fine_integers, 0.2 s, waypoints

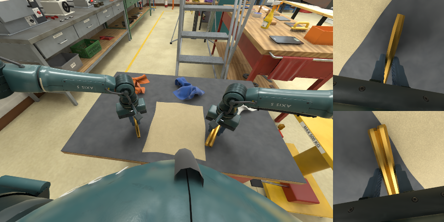R 426 -166 834, -1 1 -100, 43 90 1, 29. L 425 193 839, 1 1 -100, -42 91 0, 14. Base. Head 7 49. Camera 107 10 1306, 65 8 -75, 13 -99 0
42588,-16561,83369,-6834,-30588,-147,2921,42537,19258,83897,-6812,30558,100,1445,0,0,0,1256,8540

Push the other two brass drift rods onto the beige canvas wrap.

44880,-11235,84073,-12404,-28771,-103,2327,44268,21595,85216,-12354,28813,126,988,-22,-3,0,1256,8540
